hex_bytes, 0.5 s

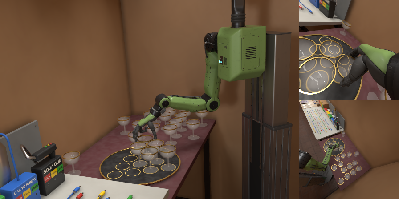R -72 665 1568, 0 99 -12, -100 0 2, 89, tips 15 -5 125, 24 99 125, 6 99 125, -10 40 66. Base. Camera 774, -2 28 96, 100 8 0

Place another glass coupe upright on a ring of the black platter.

7E18275A57E87F589106A7FF7D980080181D800801817800800800800800800800
